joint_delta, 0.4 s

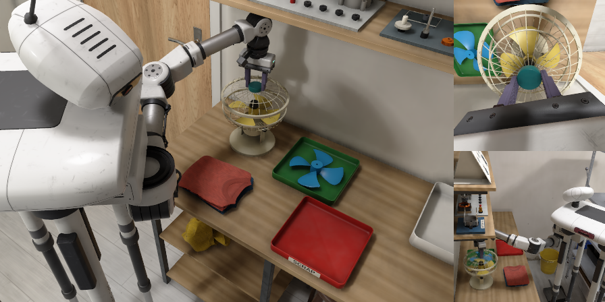R joints -95 104 82 69 79 101 142, 556 522 261, 1 0 -100, -88 47 -1, 46. Torso joints 629. Base. Camera 375 -647 1059, 5 73 -69, 100 -7 0

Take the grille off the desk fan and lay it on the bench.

R505503491583484492410490
